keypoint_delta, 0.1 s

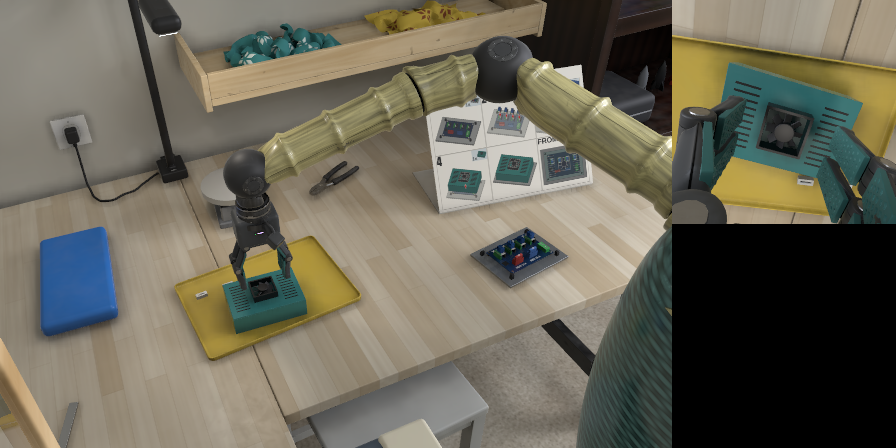R -178 847 930, 0 100 -1, -94 0 -34, 74. Camera 958, -2 62 78, 100 4 0

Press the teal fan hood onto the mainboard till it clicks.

R498503497499501504499500502
